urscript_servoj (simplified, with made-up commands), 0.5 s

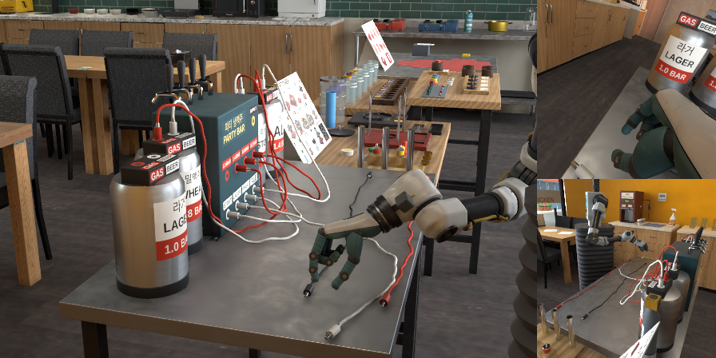R joints -24 22 121 -14 -47 68, 387 -334 93, 42 14 -90, 74 -62 25, 12, tips 15 28 124, 15 66 126, 7 44 74, -10 40 66, -21 39 59. Torso joints 360. Base. Camera 983 619 630, -43 -85 -30, -89 45 0
servoj([-0.4149, 0.3756, 2.1174, -0.2511, -0.8275, 1.1883])
rq_move(224)
set_thumb([0.015, 0.028, 0.124])
set_index([0.015, 0.066, 0.126])
set_middle([0.007, 0.044, 0.074])
set_ring([-0.010, 0.040, 0.066])
set_little([-0.021, 0.039, 0.059])
set_torso([0.360])
set_base([0.000, 0.000, 0.0000])

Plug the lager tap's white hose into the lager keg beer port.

servoj([-0.5490, 0.3755, 2.0189, -0.2739, -0.6185, 1.6807])
set_index([0.014, 0.066, 0.126])
